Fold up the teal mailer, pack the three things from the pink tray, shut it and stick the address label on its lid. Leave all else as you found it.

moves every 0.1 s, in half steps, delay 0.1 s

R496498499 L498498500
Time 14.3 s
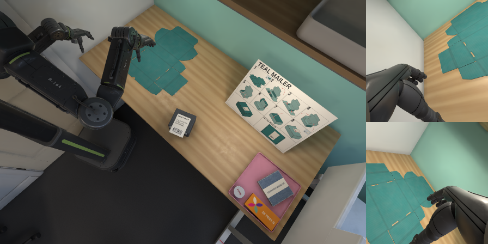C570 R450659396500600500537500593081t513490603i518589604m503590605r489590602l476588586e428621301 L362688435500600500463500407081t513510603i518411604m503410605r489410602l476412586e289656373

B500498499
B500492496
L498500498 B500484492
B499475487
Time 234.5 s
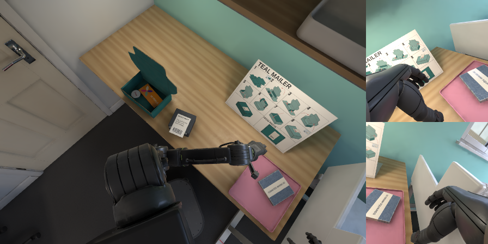C570 R604681205500595530598495518059t513504605i518575606m504576605r490577603l477578591e538648125 L575681277522596480420506440062t513498605i518424605m503423605r489424602l477423590e472659272

R524506534515534522500t500504500i500498500m500499500r500498500l500499500 L539506483473460502500t500499500i500501500m500501500e551494511
R522510533515534520500t500498500i500500499 L539508483474460500500t500488499i500507500m500505500e548492515
R522516533517534521500 L537514481474460498500t499505500i500499500m500501500l500501501e544490514
R522518533518534519500 L537518481474460498500e542490514
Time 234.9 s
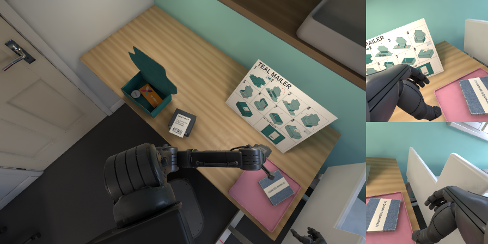C570 R608682210494592538600507499053t513507605i518572605m504573605r490574603l477573592e540651135 L582682274525592471436493423050t513490605i517428605m503426605r489426602l477425591e481658272

R520522533520536517500l499503499 L537524481474460496500l500500501e541490512
R519526535520536517500 L537528479472460496500t500504500e541490510
R519530535520536515500 L537530479473460494500e540490506
R517532535520536515500 L535530479475460492500e538490503
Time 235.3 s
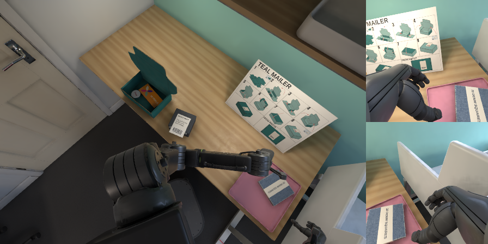C570 R612686216493586550596519481055t513506605i518573605m504573605r490574603l477572592e539654145 L588686270534587464455482413054t512493605i518427605m503427605r489426602l477426592e488656274

R515536534520536513500e502504547 L535532479477458491500e538490501
R515536534520536513500e511500536 L534536476477458491500e539490497
R517538535521536511500e516496530 L536536477477458489500e537496481
R517538535523536511500e518494531 L536538477477458489500
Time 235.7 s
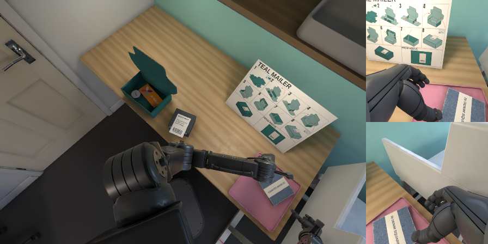C570 R615691223497579561588531465055t513506605i518573605m504573605r490574603l477573592e539655153 L595692267547580462475470408055t512494605i518427605m503427605r489426602l478427592e494655275

R516538532521536509500e516494530 L536538475478460487500
R514536532521536509500e516492529 L532538476480460487500e532498456
R510534530519532507500e516492527 L527534478483464490500e533494468
R511530526516528504500e517492523 L523528481487470490500e530492474
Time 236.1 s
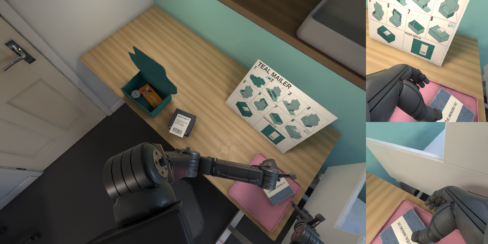C570 R619698229506571570577541452055t513506605i518573605m504573605r490574603l477573592e542654157 L602698263560572465495459409055t512494605i517427605m503427605r489426602l478427592e499655268

R507522519512520504500e516492516 L518522486491478493500e523494477
R504514513508514503500e513494510 L512514489493484495500e517496482
R501508506e509496505 L505506495
R498502502502504500500e506496503 L501502496
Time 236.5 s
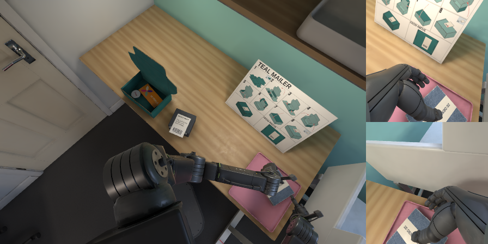C570 R621702233513566574569547445055t513506605i518573605m504573605r490574603l477573592e544653160 L606702260568566470506454412055t512494605i518427605m503427605r489426602l478427592e503654264

hold
hold
R498500500
hold
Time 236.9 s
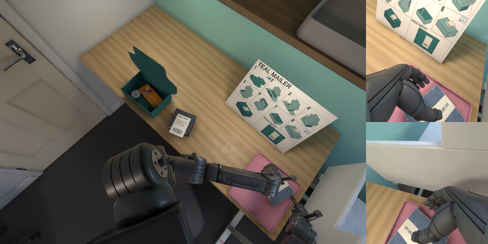C570 R621703233515565574568548445055t513506605i518573605m504573605r490574603l477573592e545653160 L606703260569566470507453412055t512494605i517427605m503427605r489426602l478427592e504654263

hold
R499528510494500511500 L506528497495500509500
R499556518489500521500 L514558490489500521500e554476491
R497574522489500523500 L514576488487500522500e567466495
R498574516492500517500 L511574491492500517500e563466499
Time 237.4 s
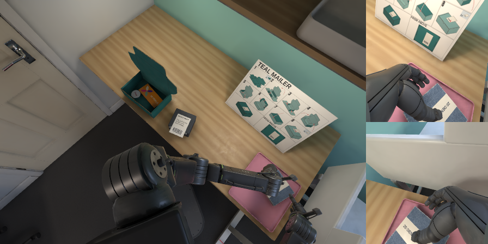C570 R621706234511568573566550444055t513506605i518573605m504573605r490574603l477573592e546651164 L607707259566568469509451413055t512494605i517427605m503427605r489426602l478427592e507652263

R497562510 L505562495e548470501
R493550505 L499550496e538474499
R492534503 L496534497e531480498
R494522501498500500500 L496522497e525482497
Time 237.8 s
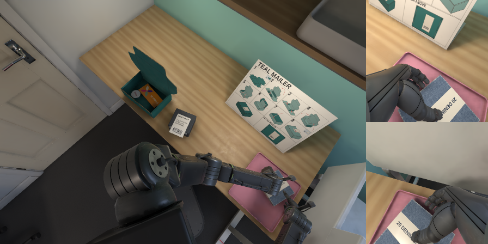C570 R621718236506571570562553442055t513506605i518573605m504573605r490574603l477573592e550648172 L609718258561571466513448415055t512494605i517427605m503427605r489426602l478427592e515648262

R495512503 L501512496e521486497
R495506507 L501506494e519486497
R493504509 L503504492e517488496
R493502509r499500500 L503502490e515490496
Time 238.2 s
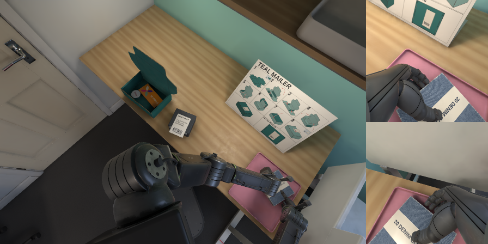C570 R620721237506571570562552442055t513506605i518573605m504573605r490574602l477573592e550647174 L609721257561572466513449415055t512494605i518427605m503427605r490427602l478427592e518645262

R495494505 L503492492498498500500e507494505
R497482504r498499500 L503480492r499500501e498500514
R498466502i500500501 L501466494498500500500e491504523
R496456501i500499501m500497500 L499456496i500502500
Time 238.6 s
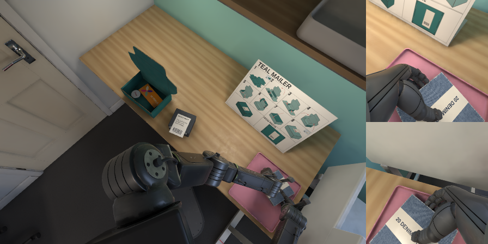C570 R619721238506572569562552441056t513506605i518574605m503575605r490574602l477573592e550647175 L610721257561572467514449415056t512494605i518425605m503425605r489426602l478427592e519644263

R494464501 L497464495m501503501
Rr501500500 Li500503500
Ri500499500m500495500 L499490496m501504500
Rm500495499 Lr501501499
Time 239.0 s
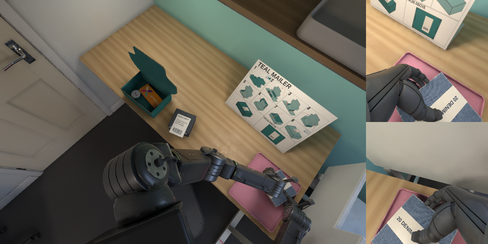C570 R619715238506572570562552441056t513506605i518573606m503576606r489574602l477573592e549649172 L610715256561572467514449415056t512494605i518427605m504424606r489426603l478427592e517645267

Rm500494499r500499500 Lm500506500
Rr500499500 Lm500506500
Rm500494500 Lr500501500
R492484499m500493500r500499500 L495486495m500506499
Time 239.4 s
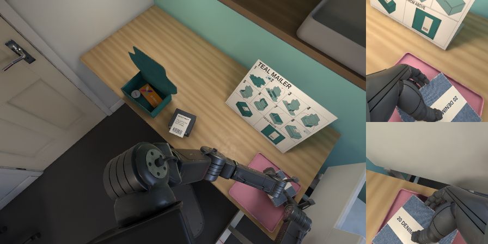C570 R620715238506572570562552441056t513506605i518573606m503575605r490574602l477573592e549649172 L610715256561572467514449415056t512494605i518428605m504425606r490426602l477427592e517645267

R488464496 L491466491m500507499
R481444493i500501500 L484446488r500501500
R473430492m501493499e487514460 L476430485i500499500m500507499
R454424496502504500500e493510449 L461424489498506498500
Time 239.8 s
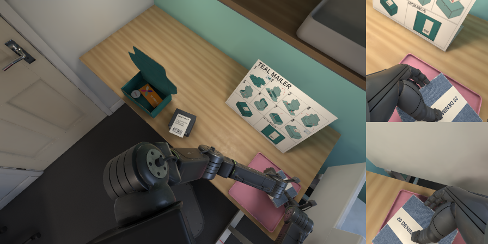C570 R618711237506572569562552441055t513506605i518572606m503574605r490573602l477574592e547650169 L609711256561572467514449415055t512494605i518428605m503426605r490427602l477426592e515647269

R435424501502512500500m501492499e500506443 L446424496498512500500m500507499
R420434507502516500500e501502450 L439432506498518500500i500499500
R420446511502518500500e497504467 L438444510498520500500m500508499r500501501
R438464512502514500500 L452462509498518500500i500499500
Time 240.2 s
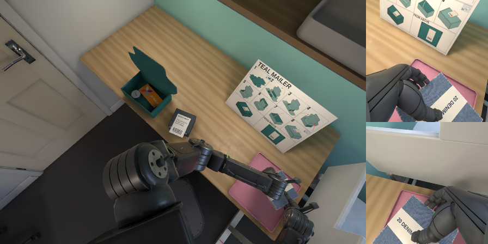C570 R610699236510572569559551438056t513506605i518573606m504574605r490573602l477574592e546652160 L601699255559572464510449415055t512494605i518428605m503426605r490427602l477426592e507649277

R462480509
Rm500492500 Li500498500r499501500
Lm500509499
Ri500499500
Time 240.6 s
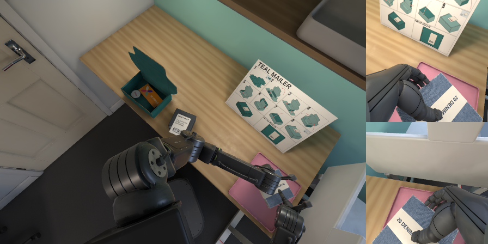C570 R603695237515572568555551434056t513506605i518573606m504574605r490573602l477574592e545653158 L595695257556572460504449414055t512494605i518428605m503426605r490427603l477426592e501650282

Rm500491499 L499496494m501509499
hold
Lm501509499r501500500
Rm500491499 B499501501
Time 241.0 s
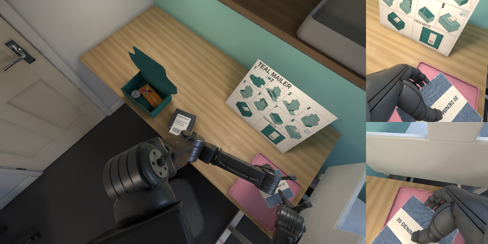C570 R603695237515572568555551434055t513506605i518573606m503574605r490573602l477574592e545653158 L595695257556572459504449414056t512494605i518426605m503426605r489427602l477426592e501650283

Lm501510499 B499502501
Ri500501500 B498504502
Li500501500 B497505503
Rm500490499 B496507504
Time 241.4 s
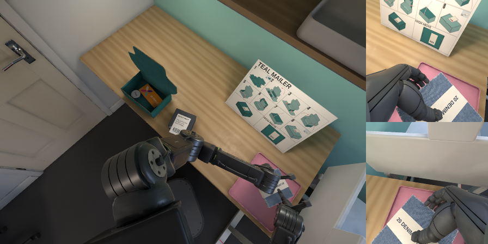C570 R602695238514572568555552434055t513506605i518573606m503574605r490573602l477574592e544653159 L594695258556572460504449414056t512494605i518426605m504426605r490427602l477426592e500650283

Rl500501500 Lm500510499 B496507505
B495508505
Lr500500499 B495508505
R495496503 Lm500510499 B495509505
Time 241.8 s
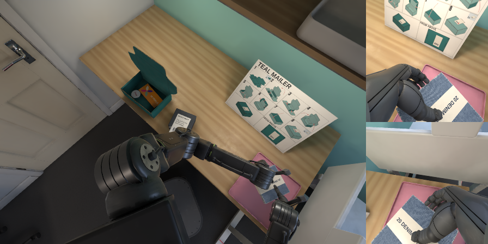C570 R599695242514572568556551435055t513506605i518573606m503574605r490573602l477575592e542653162 L590695262557572460506449414055t512494605i518427605m504426605r490427602l477426592e496650286

Li500501500 B495509506
Lr500500501 B495509506
Lm500511499r500500501 B495508505
Rm500489499 B495508504
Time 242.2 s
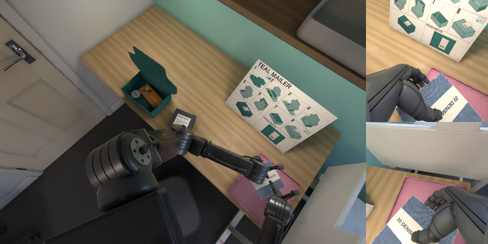C570 R594695247512572569557551436055t513506605i518573606m503574605r490573602l477575592e539653166 L586695267557572461507449414055t512494605i518427605m503426605r490427602l477426592e491650289

B496507504
B497506504
Rm501489499 B497504503
R497498504i500499500 B498503502
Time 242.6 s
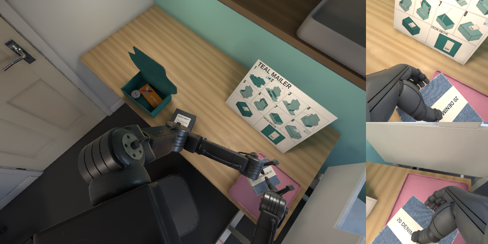C570 R591695251512572569558551437055t513506605i518573606m503573605r490573602l477575592e537653169 L582695270558572462508449414055t512494605i518427605m503427605r490427602l477426592e487650291

hold
Lm501511499 B500501500
B499501501
Li499501500 B498502502
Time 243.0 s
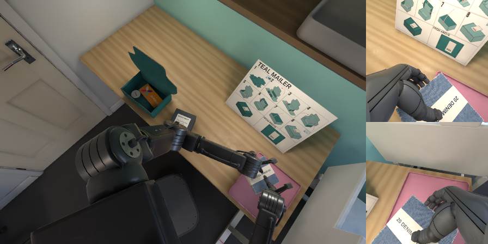C570 R590695252511572569558551437055t513506605i518573606m504573605r490573602l477575592e536653169 L581695271558572462508449415055t512494605i518427605m503427605r490427602l477426592e486650292

B498504502
B497506503
B496506504
B496507505
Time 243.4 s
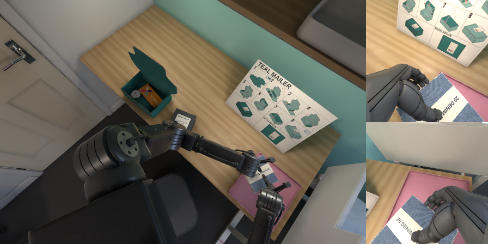C570 R588695253511572569559551437055t513506605i518573606m504573605r490573602l477575592e535653171 L579695273558572463509449414055t512494605i517427605m504427605r490427602l477426592e484650293

Rm500489499 B496508505
B495509505
B495509505
Li501500500 B495509505
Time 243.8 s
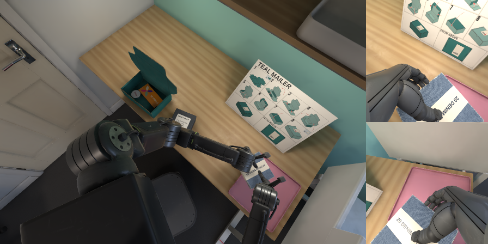C570 R585695258510572569559551438055t513506605i518573606m503573605r490573602l477575592e532653174 L575695277559572464510449415055t512494605i517428605m504427605r490427602l477426592e480650296

Ri500500499 B495508506
B495508506
B495508505
Ri500500501 B495507504
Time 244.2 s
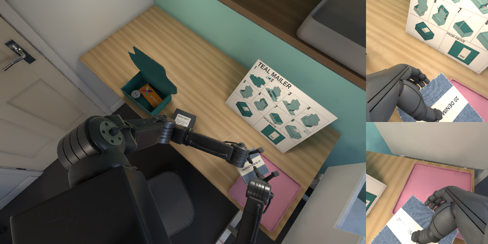C570 R580695262509572569561551439055t513506605i518573605m503573605r490573602l477575592e530653178 L571695281559572465512449415055t512494605i518427605m504427605r490427602l477426592e475650298

Ri500500501m500488499 Lm500510499 B496506504
B497505503
Rm500488498 B498504502
Rm501488498 Li499500501m499511499 B499503501
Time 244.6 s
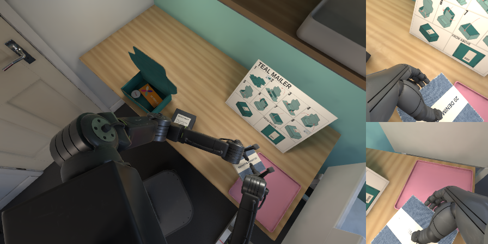C570 R577695265508572569561551440055t513506605i518573606m503573605r490573602l477575592e527653180 L567695284560572465513449415055t512494605i518427605m504427605r490427602l477426592e471650300

hold
hold
B499501501
Lm501511499 B498503502
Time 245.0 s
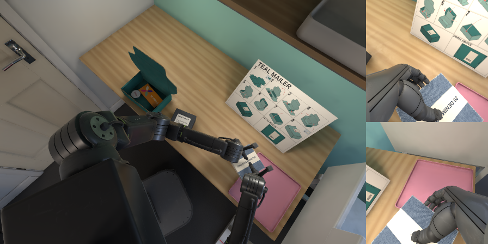C570 R576695266508572569561551440055t513506605i518573606m504572605r490573602l477575592e527653181 L566695285560572465513449415055t512494605i517427606m502427605r490427602l477426592e470650301

Rm500489499 Li500500499 B497505503
B496506504
B496507505
B496507505
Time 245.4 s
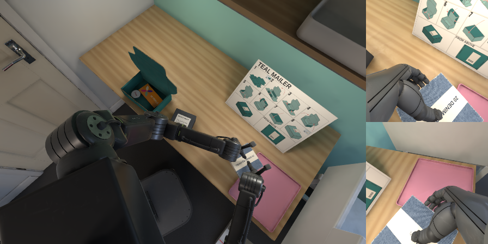C570 R574695268507572569562551440055t513506605i518573606m504573605r490573602l477575592e525653183 L564695287560572466514449415055t512494605i517427605m503427605r490427602l477426592e468650302

Rm500489499 B495508505
Lm501512498 B495509505
B495509505
B495509505
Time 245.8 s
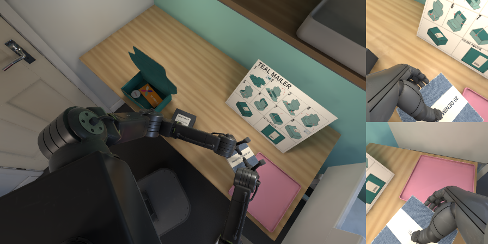C570 R570695272506572569563551441055t513506605i518573606m503573605r490573602l477575592e522653186 L560695291561572467515449415055t512494605i517427605m503427605r490427602l477426592e463650305

B495508506
Rm500489498 Li501500500 B495508505
B495508505
B496507504
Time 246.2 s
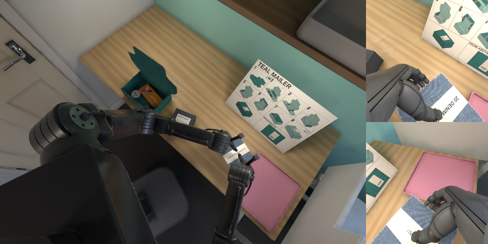C570 R565695276505572569564551442055t513506605i518573606m503573605r490573602l477575592e519653189 L554695295561572468516449416055t512494605i517427605m503427605r490427602l477426592e458650307

B497505503
B498504503
Rm500490499 B498503502
hold
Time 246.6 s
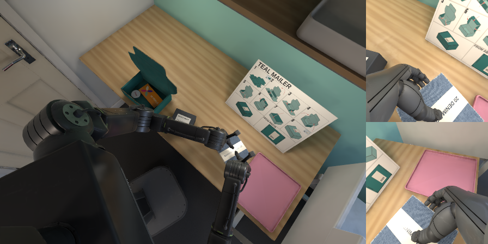C570 R562695279504572569564551443055t513506605i518573606m503573605r490573602l477575592e517653192 L551695298562572469517449416055t512494605i518427605m504427605r490427602l477426592e455650309

B499501500
B499502501
B499503502
Lm500511499 B498504503
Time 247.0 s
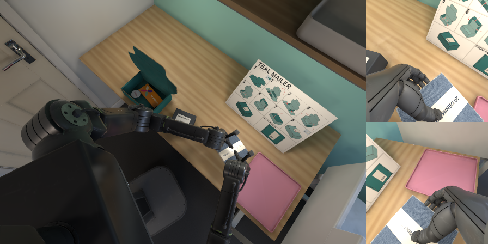C570 R561695279504572570564551443055t513506605i518573606m503573605r490573602l477575592e516653192 L550695298562572469517449416055t512494605i518427605m504427605r490427602l477426592e454650309

B497505503
Rm501490499 B496506504
B496507505
B495508505
